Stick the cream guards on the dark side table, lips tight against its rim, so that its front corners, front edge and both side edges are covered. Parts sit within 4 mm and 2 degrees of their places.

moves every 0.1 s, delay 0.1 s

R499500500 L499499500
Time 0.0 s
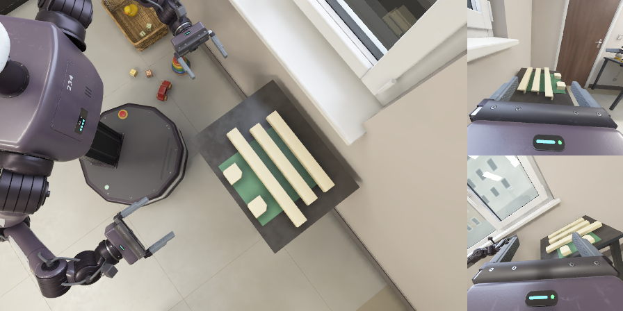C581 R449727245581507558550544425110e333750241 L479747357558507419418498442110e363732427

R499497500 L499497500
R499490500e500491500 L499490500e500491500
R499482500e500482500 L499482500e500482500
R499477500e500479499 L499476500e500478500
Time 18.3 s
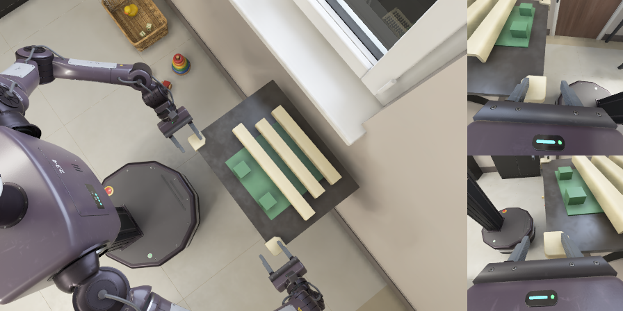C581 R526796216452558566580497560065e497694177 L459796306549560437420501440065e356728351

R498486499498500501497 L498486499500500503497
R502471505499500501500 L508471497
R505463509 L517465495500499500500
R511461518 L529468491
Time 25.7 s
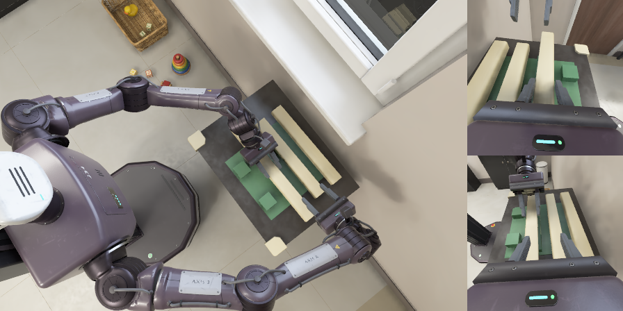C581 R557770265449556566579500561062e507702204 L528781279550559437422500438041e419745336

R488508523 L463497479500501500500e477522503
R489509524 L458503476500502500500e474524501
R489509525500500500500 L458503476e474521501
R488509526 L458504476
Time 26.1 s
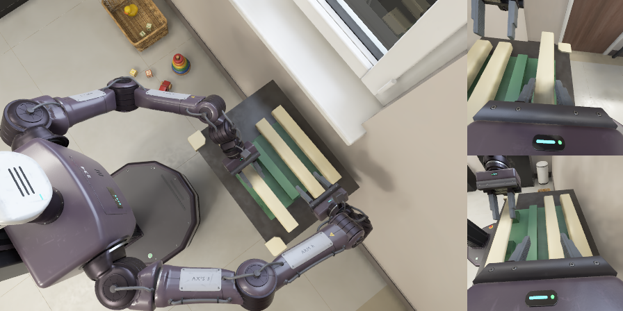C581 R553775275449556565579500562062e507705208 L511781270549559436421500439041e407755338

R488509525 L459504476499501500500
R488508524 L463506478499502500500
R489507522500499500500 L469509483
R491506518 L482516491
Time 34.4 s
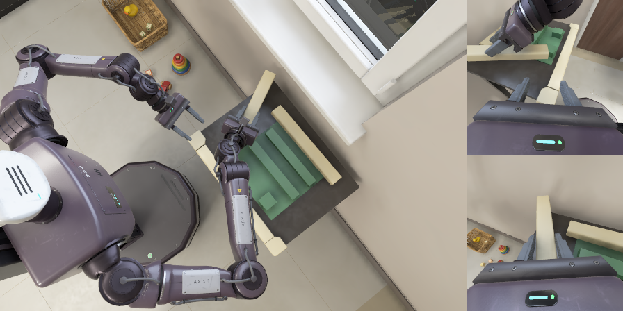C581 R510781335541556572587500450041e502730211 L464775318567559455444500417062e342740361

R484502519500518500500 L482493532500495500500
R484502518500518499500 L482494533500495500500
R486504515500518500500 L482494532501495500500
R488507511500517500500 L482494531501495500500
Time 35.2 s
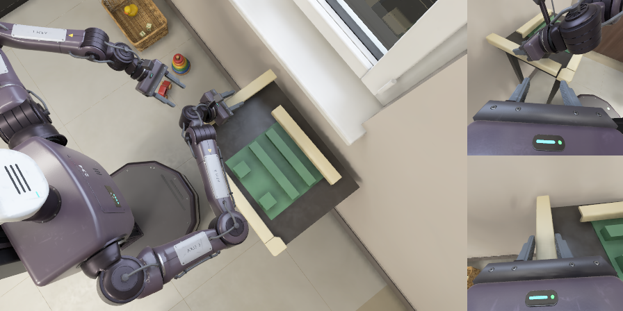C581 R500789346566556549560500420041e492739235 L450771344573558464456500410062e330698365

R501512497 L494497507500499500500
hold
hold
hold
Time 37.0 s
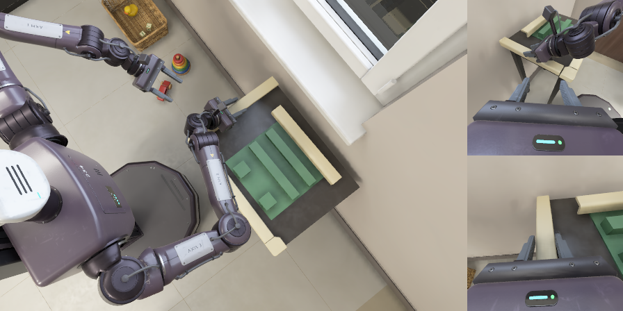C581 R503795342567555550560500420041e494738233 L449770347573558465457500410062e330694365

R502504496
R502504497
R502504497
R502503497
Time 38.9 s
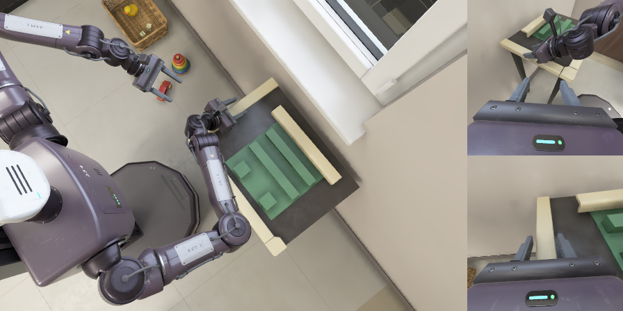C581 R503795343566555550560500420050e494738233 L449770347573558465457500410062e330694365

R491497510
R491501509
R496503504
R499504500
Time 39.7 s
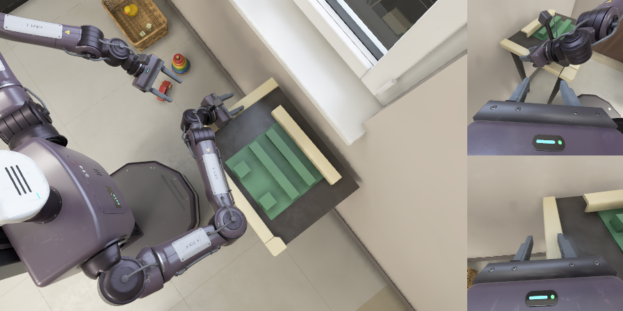C581 R500796347567555550559500419050e491739238 L449770347573558465457500410062e330694365

R500505498
hold
hold
R499496498500499501540
R499485498
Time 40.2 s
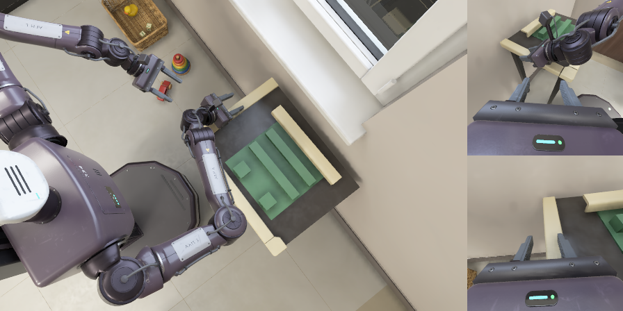C581 R500796346568555550559499420050e492739238 L449770347573558465457500410062e330694365

R498470497
R495464495
R495469495
R497479496
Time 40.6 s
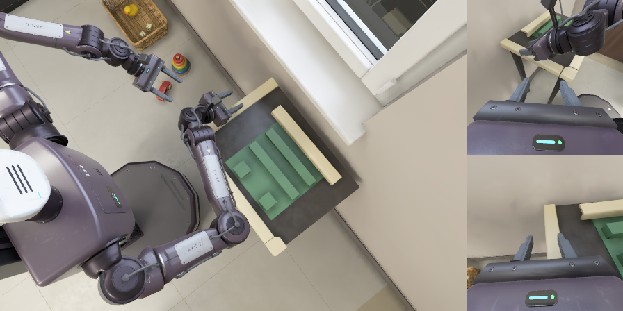C581 R498784345567555550560500420050e493739234 L449770347573558465457500410062e330693365

R498489498
R499496499
hold
hold
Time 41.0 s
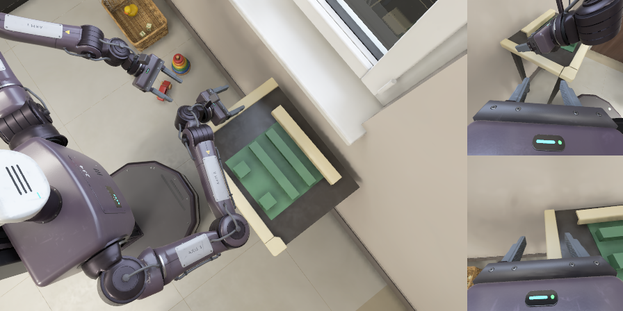C581 R498780345567555550560500420090e493740234 L449770347573558465457500410062e330694365

hold
hold
B500499497
B500498489
B500495478
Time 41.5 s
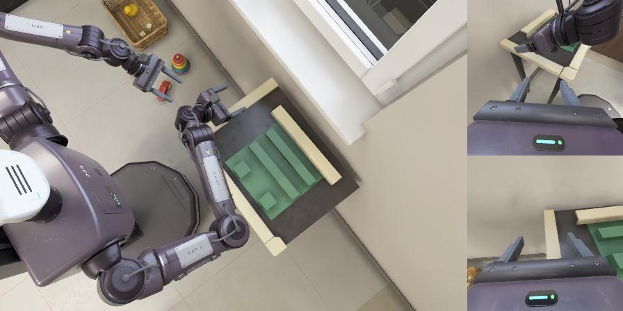C581 R499780343567555549559500419090e493740232 L450770346573558464456500410062e332694366

B499492466
B499489455
B499487446
B499485438
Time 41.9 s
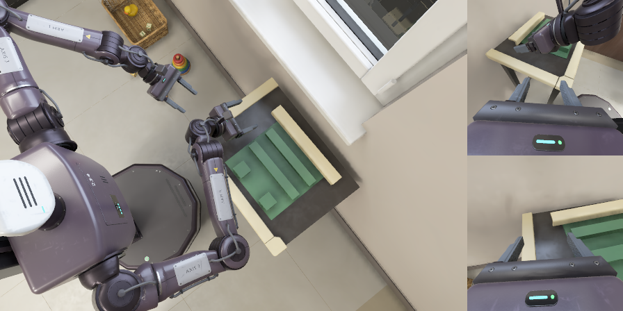C581 R513780323573555540548500412090e492740214 L465770332568558455444500417062e350694368

B498484432
B498483427
B498482425
B498482425
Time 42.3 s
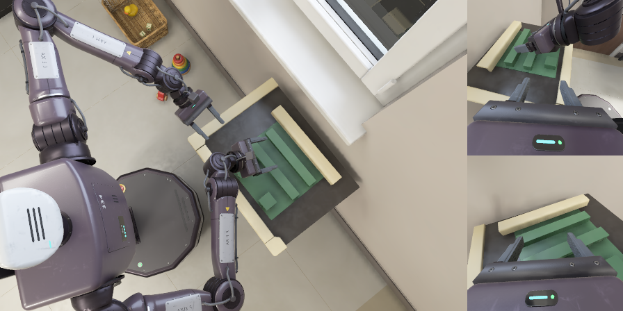C581 R531780286580555523527500404090e486740184 L486770306556558441427500431062e382694366

B498483427
B498484429
B498485434
B498486441
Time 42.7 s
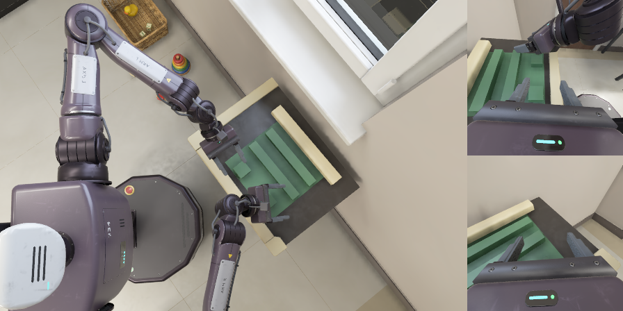C581 R540780247583555505505500400090e474740157 L500770276542558430414500449062e412693357

B499488450
B500490459
B500493469
B499496481
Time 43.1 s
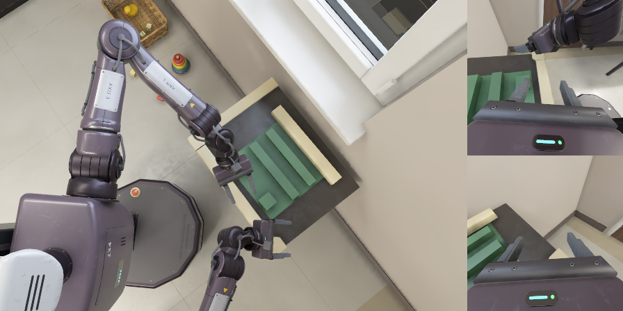C581 R541780222583555494492500400090e464740142 L506770256532559426408500461062e428693348

B500499493
hold
hold
hold
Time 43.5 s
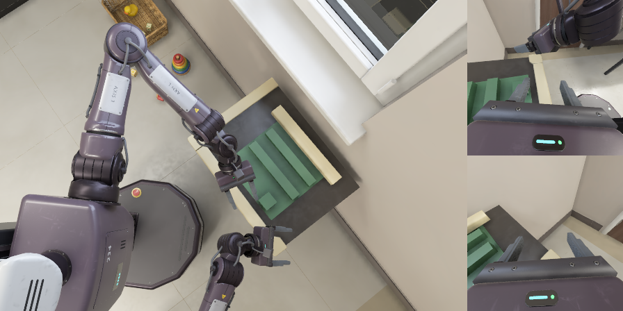C581 R541780221583555493491500400090e463740141 L506770255531558425408500462062e430693348

hold
hold
hold
hold
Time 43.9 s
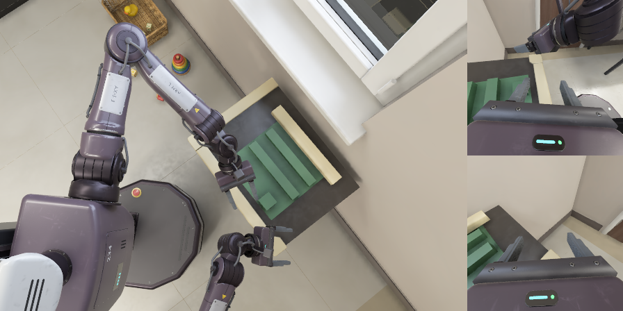C581 R541780220583555493491500400090e463740141 L506770255531558425408500462062e430694348

R501498495500498500500 L505500507500499500500
R504497490500496500500 L512502514500498500500
R507495484500494500500 L519503522500497499500
R509494480500491501500 L525505530499495499500
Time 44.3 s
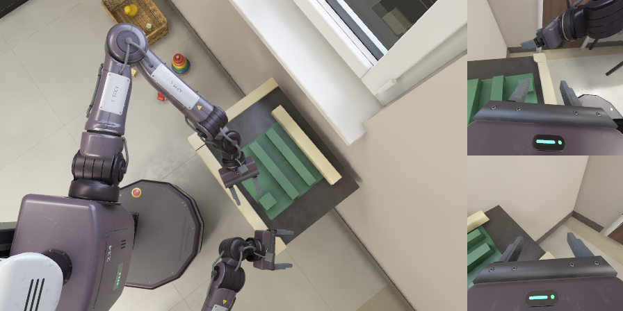C581 R543779217583555497497500400090e462738136 L512772261534558426409500459062e430695348

R512493476500489501500 L529506534499495500500
R513492473500488501500 L531506535499495500500
R513491471500487501500 L531506537500494499500
R513492471500487501500 L531506537500494499500
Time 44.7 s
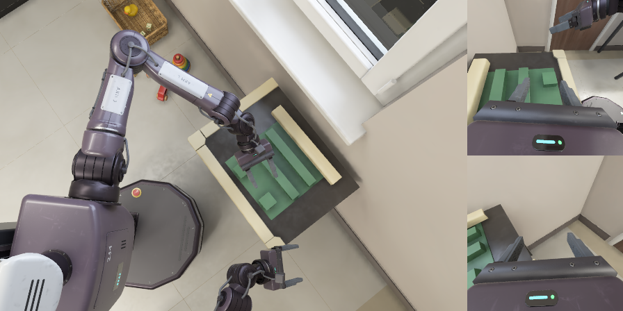C581 R549776205581557512515500401090e457733123 L526775276540557428412500452062e428709348

R513492471500487501500 L530506536500494499500
R513492471500487501500 L530506535499494499500
R513492472500487500500 L531506535499494500500
R512492473500488500500 L531506535500495500500
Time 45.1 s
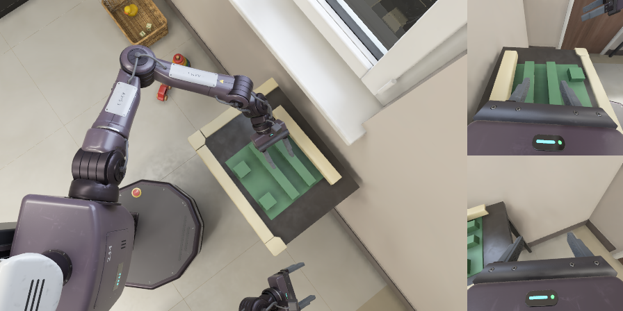C581 R555773193577558528534500406090e452727113 L540778292546555431417500444062e433723345

R510493476500490501500 L530506534500495499500
R508494480500491501500 L526505530500495499500
R505496486500494501500 L519503522500496500500
R503496491500496500500 L512501514500497500500
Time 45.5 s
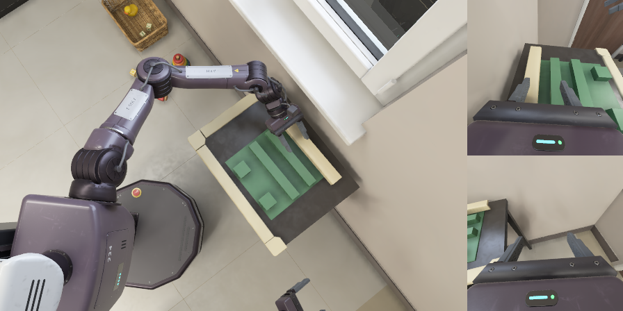C581 R559771184572559538546500411090e450724110 L553781305551554433421500439062e442727340

R501498495 L505500507
L500499502
hold
hold
L507504497
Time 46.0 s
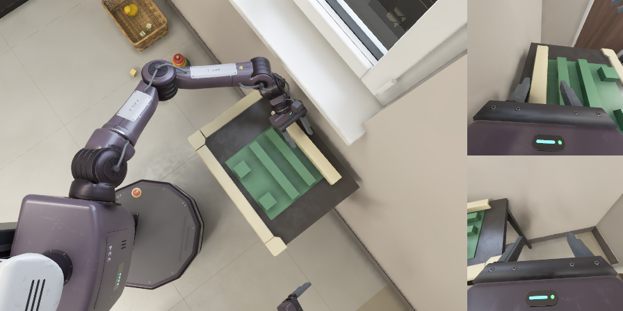C581 R559771183571559539548500412090e450723109 L554781307552554434422500438062e444728340

R499499499 L514509494
L513512493
L508513496501500499500
L503512498
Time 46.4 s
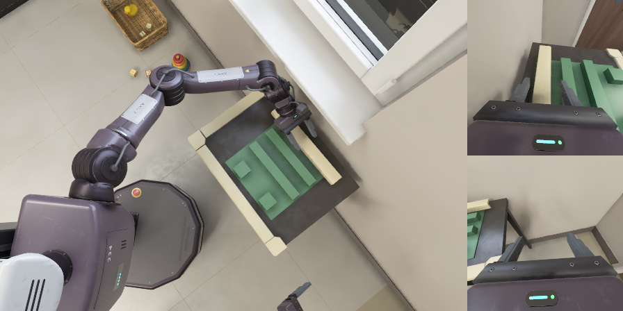C581 R559771183571559539548500412090e450723109 L560786305552554434421500438062e450730335

L500510499
L499506500
hold
hold
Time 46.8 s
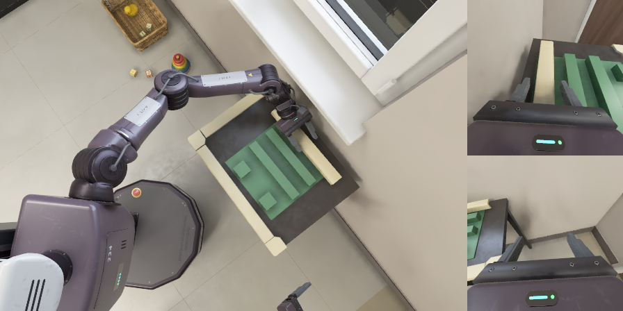C581 R559770183571559539548500412090e449723109 L560790305552554434421501438062e452731334

L498499499500500500465
L498499499
hold
hold
hold
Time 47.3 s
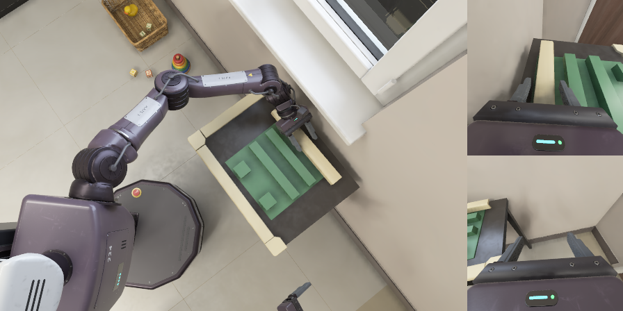C581 R559770183571559539548500412090e450723109 L560790305552554434421501438044e452731334

hold
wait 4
L498498498
hold
L499498499
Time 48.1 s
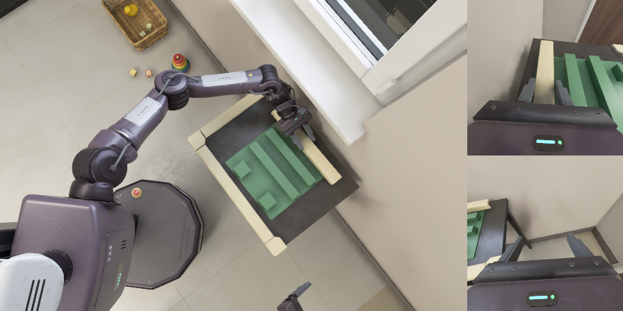C581 R559771183571559539548500412090e450723109 L560790305552554434421501438041e451731334

hold
hold
L496489497
L494480494500499500500
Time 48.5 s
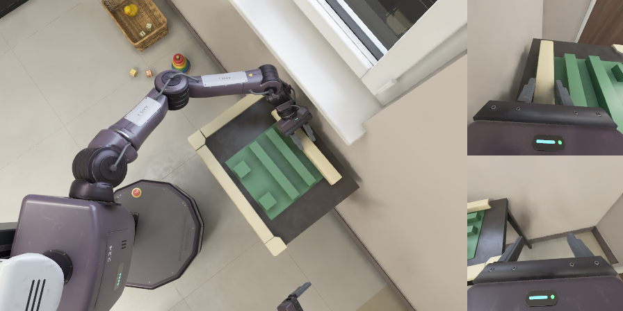C581 R559771183571559539548500412090e449723109 L560789305552555434421500438041e451731334

L493478490500496500500
L494480484500493500500
L497487478500488500500
L500494474500484500500e482512502
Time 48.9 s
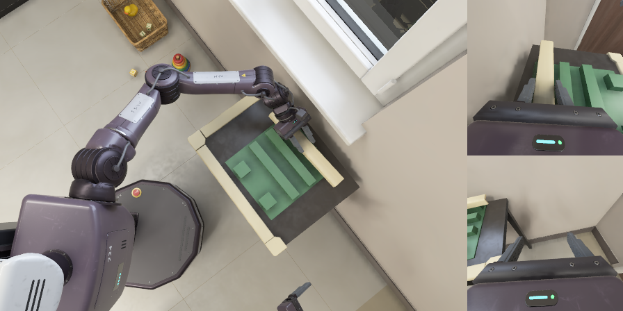C581 R559770183571559539548500412090e449723109 L558781300557555439427501432041e442731339

L501497473500483499500
L501497473500483499500
L500497473500483500500
L500497474500482500500
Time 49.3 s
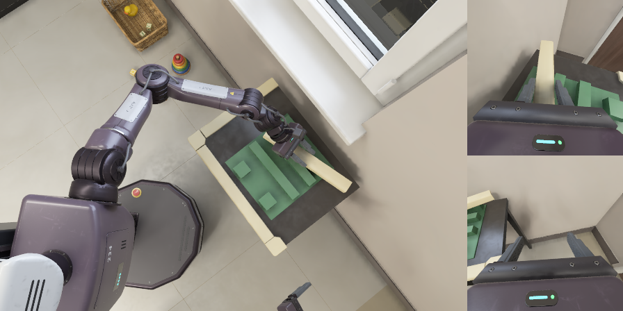C581 R559771183571559539548500412090e450723109 L559780288571555456447501415041e437736339

L500498474500482499500
L500498475500483499500
L502498475500483500500
L504498476500483500500
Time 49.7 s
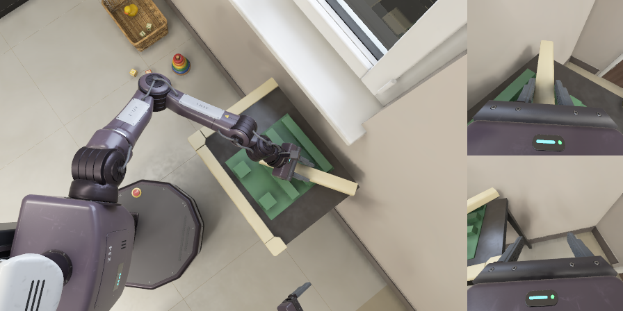C581 R559770183571559539548500412090e450723109 L560779277581554477472501404041e438745332

L506499476500483500500
L507500477500483500500
L509500478501482500500
L510501478501482500500
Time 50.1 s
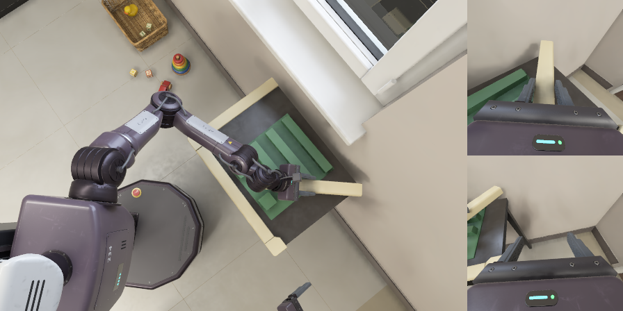C581 R559771183571559539548500412090e450723109 L563780266584555499499500400041e447753321

L511501478500483499500
L512501479500483499500
L513501480500483500500
L514501480500483500500
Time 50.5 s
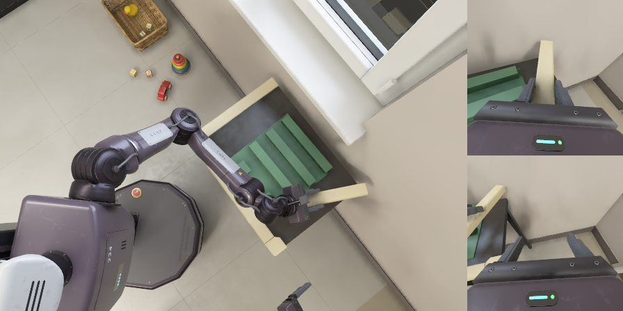C581 R559771183571559539548500412090e450723109 L568781256581555522526501403041e463751307

L514501479500483500500
L513501479500483500500
L510504482500483500500
L507508486500485499500
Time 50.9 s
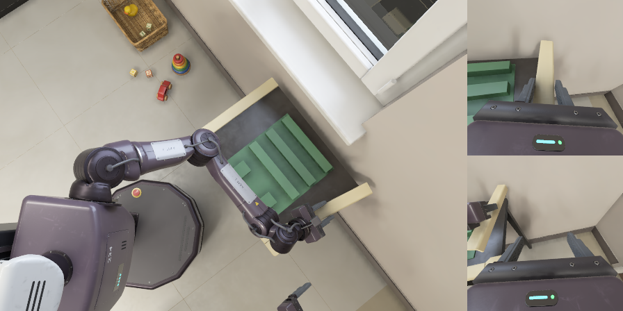C581 R559771182571559539548500412090e449723109 L575782247572555543550501414041e475746287

L503515493500491499500
L500521498
L498522502
L497518503
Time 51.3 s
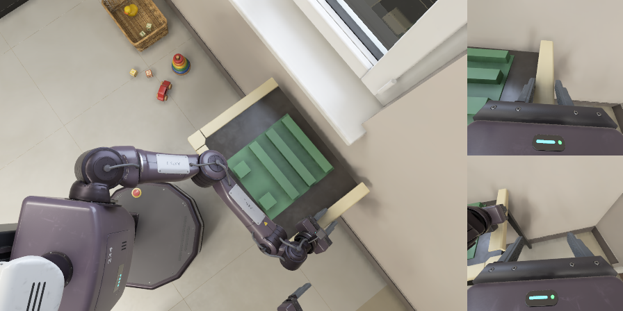C581 R559771182571559539548500412090e449723109 L576790244567554551560501420041e476746278

R499499501 L497509502
L498502501
hold
hold
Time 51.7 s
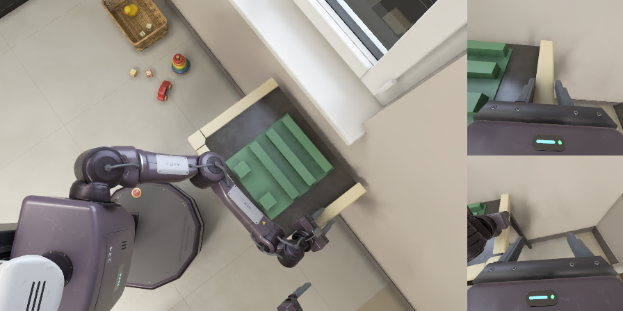C581 R559771183571559539548500412090e449723109 L576794245567554551560501420041e476747278

hold
hold
L499499502
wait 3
L498500503
L496501505
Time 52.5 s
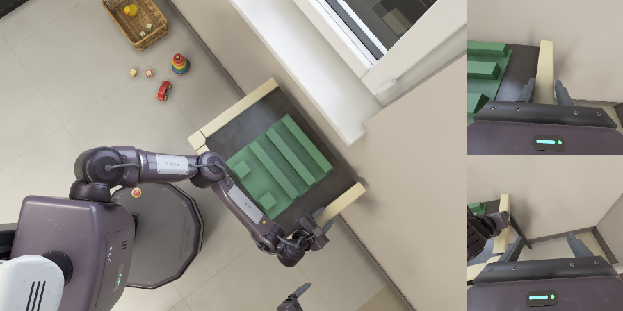C581 R559771183571559539548500412090e449723109 L576794245567554550560501420041e475747279

L494502506
L494503506
L495503506
L495502505
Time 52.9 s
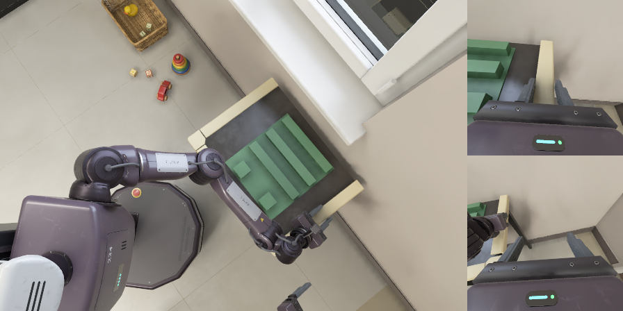C581 R559770183571559539548500412090e449723109 L574795248567554551560501420041e474748282

L496502504
L497503504500499501500
L498504503
L498504503
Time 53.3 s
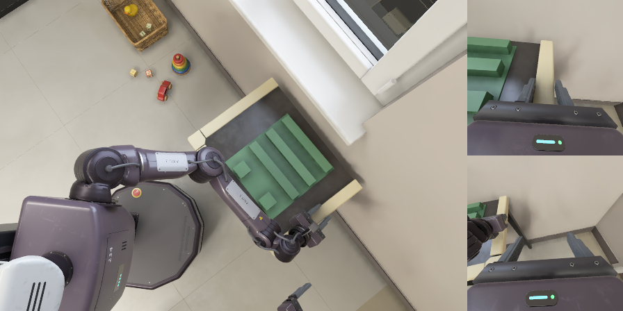C581 R559771182571559539548500412090e449723109 L574796248567555550560500420041e474749282

L498503503
hold
hold
L499499501500500500500
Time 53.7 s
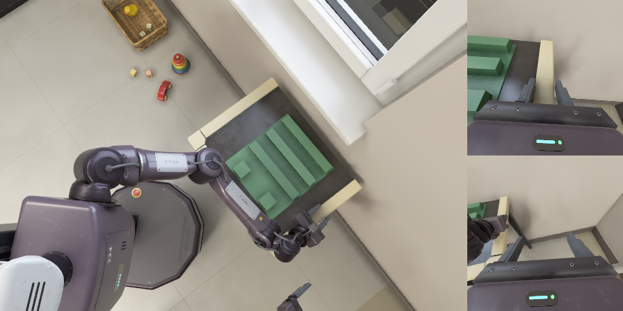C581 R559771183571559539548500412090e449723109 L574797248567555550560500420041e474749282

hold
hold
hold
L499499501
hold
hold
hold
L499499501500500500510
L499499501500500500509
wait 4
